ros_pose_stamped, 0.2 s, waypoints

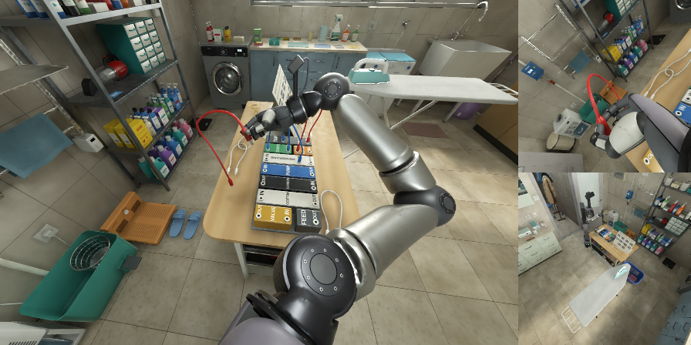R 315 -306 1137, 22 94 -25, 81 -32 -49, 2, tips 17 29 90, 15 49 92, 5 38 52, -9 36 47. Base. Head -54 48. Camera 96 -66 1371, 40 -54 -74, -81 -59 0
pose: {position: {x: 0.3145, y: -0.3058, z: 1.1369}, orientation: {x: -0.727, y: -0.315, z: -0.363, w: 0.491}}
gripper: {position: 0.0020}
thumb: {thumb_x: 0.0165, thumb_y: 0.0286, thumb_z: 0.0903}
index: {index_x: 0.0153, index_y: 0.0486, index_z: 0.0916}
middle: {middle_x: 0.0054, middle_y: 0.0378, middle_z: 0.0524}
ring: {ring_x: -0.0086, ring_y: 0.0362, ring_z: 0.0472}
base: {forward: 0.0000, left: 0.0000, turn_left: 0.000}
head: {pan: -0.939, tilt: 0.836}

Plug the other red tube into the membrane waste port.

pose: {position: {x: 0.3145, y: -0.3058, z: 1.1370}, orientation: {x: -0.726, y: -0.315, z: -0.363, w: 0.491}}
gripper: {position: 0.0000}
thumb: {thumb_x: 0.0167, thumb_y: 0.0451, thumb_z: 0.0808}
index: {index_x: 0.0185, index_y: 0.0322, index_z: 0.0807}
middle: {middle_x: 0.0054, middle_y: 0.0379, middle_z: 0.0523}
ring: {ring_x: -0.0085, ring_y: 0.0358, ring_z: 0.0476}
base: {forward: -0.0001, left: -0.0002, turn_left: -0.001}
